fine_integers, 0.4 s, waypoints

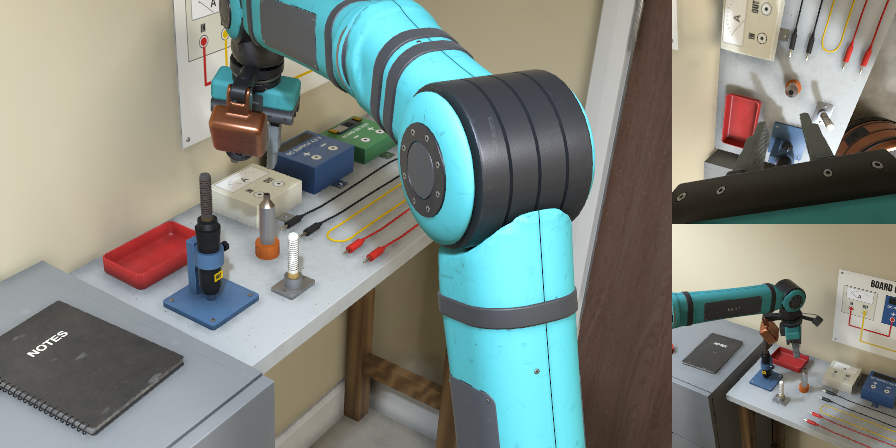R 631 -552 177, 11 -12 -99, -97 -23 -8, 40. Camera 83 458 723, 33 -80 -50, -92 -40 3
63059,-55202,17722,24396,-19317,2530,4042

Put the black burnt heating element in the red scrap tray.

63507,-48053,22349,25544,-13530,7838,4042
